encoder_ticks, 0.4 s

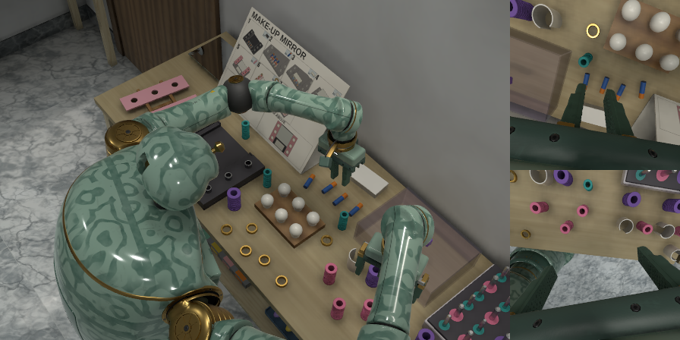R joints 136 52 -104 103 154 -122 57, 484 -269 285, -1 0 -100, 57 -82 0, 110. L joints 97 20 -71 81 127 -124 -55, 573 73 178, 3 -11 -99, -36 92 -11, 26. Torso joints 234. Base. Camera -2 -711 1438, 24 56 -79, 92 -40 0
3592,2635,864,3216,3806,665,2696,110,3147,2271,1242,2973,3488,638,1417,26,234,0,0,2048

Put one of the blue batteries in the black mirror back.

3644,2656,864,3258,3825,657,2723,110,3193,2296,1224,3030,3509,654,1447,26,192,0,0,2048
